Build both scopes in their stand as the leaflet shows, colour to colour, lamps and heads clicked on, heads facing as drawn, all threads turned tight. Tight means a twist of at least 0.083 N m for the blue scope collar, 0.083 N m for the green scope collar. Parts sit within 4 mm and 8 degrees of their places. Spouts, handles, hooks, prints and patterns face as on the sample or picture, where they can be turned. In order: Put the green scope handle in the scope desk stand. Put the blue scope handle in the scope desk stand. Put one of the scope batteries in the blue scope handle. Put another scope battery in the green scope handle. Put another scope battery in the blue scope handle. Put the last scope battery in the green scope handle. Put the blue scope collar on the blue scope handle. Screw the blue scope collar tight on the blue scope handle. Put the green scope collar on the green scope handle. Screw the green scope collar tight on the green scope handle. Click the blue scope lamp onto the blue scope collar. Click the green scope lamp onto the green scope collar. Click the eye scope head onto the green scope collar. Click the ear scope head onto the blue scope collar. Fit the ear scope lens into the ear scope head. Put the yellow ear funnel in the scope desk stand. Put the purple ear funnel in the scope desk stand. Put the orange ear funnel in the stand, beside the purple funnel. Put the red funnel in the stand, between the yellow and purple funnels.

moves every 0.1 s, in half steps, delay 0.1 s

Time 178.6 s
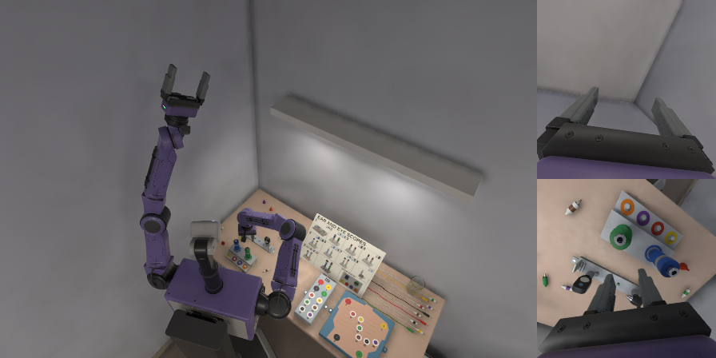C547 R471872477500600500400500491041e525776426 L447604446540412527570548553094e398728408

R569568554502460499500e521572509
R564562543502466499500e519562506
R547554529502476499500
R529542516502486499500
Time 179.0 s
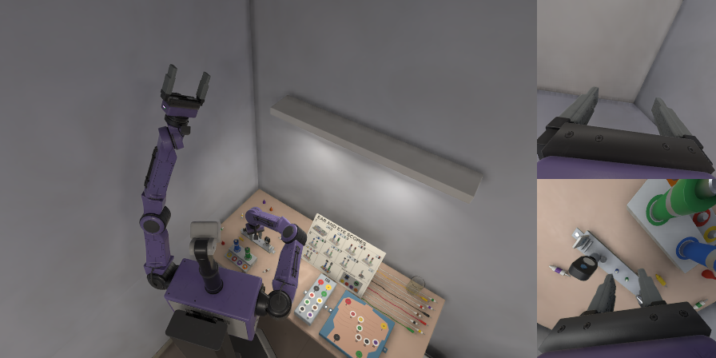C547 R482884487500600500406500466041e528791429 L447604446540412527569548553094e397728409

R514528509
R505514502500496500500
hold
hold
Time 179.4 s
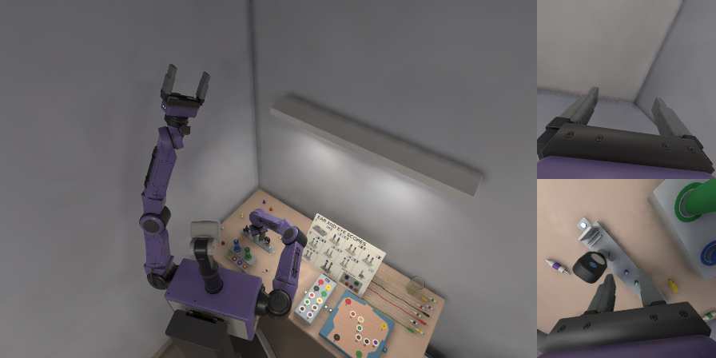C547 R485889488500600500407500462041e528793429 L447604445540412527569548553094e397728409

hold
hold
hold
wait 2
R500514500500500500480
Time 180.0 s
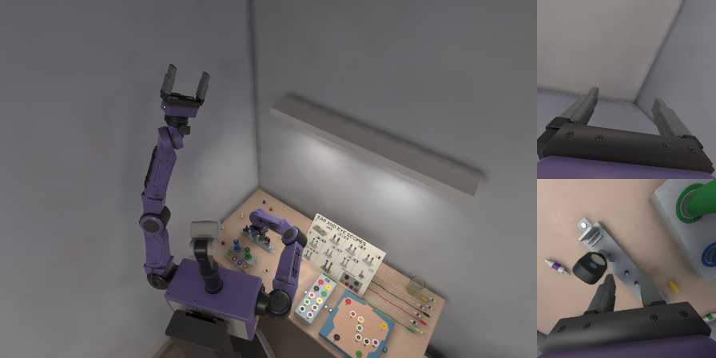C547 R485889488500600500408500462041e528794429 L447604446540412527570548553094e397728409

R500526500
R499532498
R500526500
R500516500
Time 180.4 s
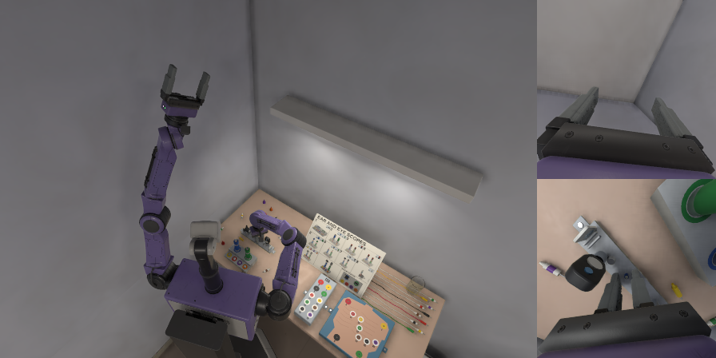C547 R485893488500600500408500462021e527796429 L447604446540412527570548553094e397728409

R500508500
hold
hold
hold
R500500500500502500479
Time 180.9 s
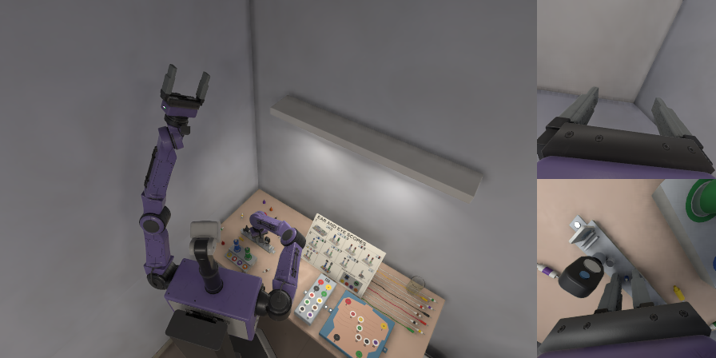C547 R485894488500600500408500462021e527797429 L447604445540412527570548553094e397728409

hold
hold
hold
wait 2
R499476498
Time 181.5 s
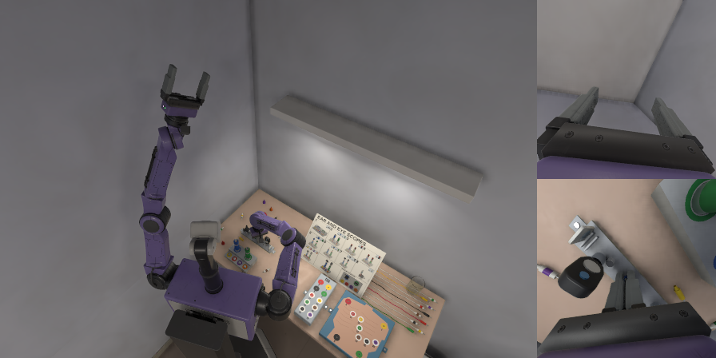C547 R485894488500600500407500462007e527797429 L447604446540412527570548553094e397728409

R495450496
R475420486e508446494
R449402472e501436493
R424396459e487430493
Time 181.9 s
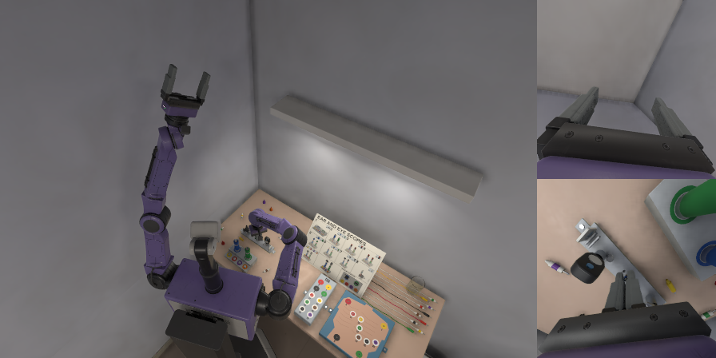C547 R481884486500600501407500463007e528789428 L447604446540412527570548553094e397728409

R409398451e474428493
R401404446e464432492
R399410445e457436491
R407420447e457446491
